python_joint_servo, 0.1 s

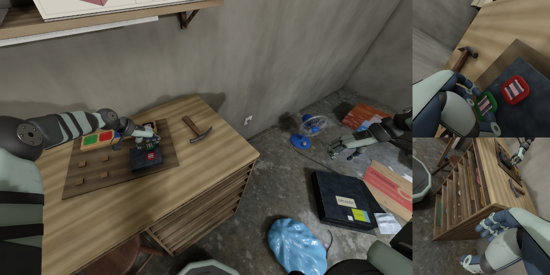R joints 140 57 -15 62 -8 -77 -113, 416 -540 90, -4 -2 -100, 31 95 -3, 42, tips 13 12 104, 18 66 105, 3 66 105, -11 67 102. L joints 114 14 7 67 -30 -37 -62, 604 158 43, 1 2 -100, -32 95 1, 18, tips 14 -18 91, 14 -59 92, 5 -37 56, -8 -35 50. Torso joints 678. Base. Head -8 48. Camera 133 -13 589, 66 -9 -75, -14 -99 0
right.servo_j([2.446, 0.997, -0.263, 1.080, -0.137, -1.341, -1.968])
right.gripper.move(0.042)
right.move_thumb(0.013, 0.012, 0.104)
right.move_index(0.018, 0.066, 0.105)
right.move_middle(0.003, 0.066, 0.105)
right.move_ring(-0.011, 0.067, 0.102)
left.servo_j([1.997, 0.251, 0.124, 1.171, -0.521, -0.645, -1.087])
left.gripper.move(0.018)
left.move_thumb(0.014, -0.018, 0.091)
left.move_index(0.014, -0.059, 0.092)
left.move_middle(0.005, -0.037, 0.056)
left.move_ring(-0.008, -0.035, 0.050)
torso.move(0.678)
base.move(0.000, 0.000, 0.000)
head.move(-0.139, 0.837)

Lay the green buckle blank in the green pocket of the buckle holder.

right.servo_j([2.447, 0.996, -0.263, 1.082, -0.137, -1.340, -1.968])
right.move_index(0.018, 0.067, 0.105)
left.servo_j([2.028, 0.288, 0.111, 1.181, -0.496, -0.632, -1.045])
left.gripper.move(0.003)
left.move_thumb(0.014, -0.024, 0.089)
left.move_index(0.015, -0.052, 0.089)
left.move_middle(0.005, -0.037, 0.055)
left.move_ring(-0.008, -0.036, 0.048)
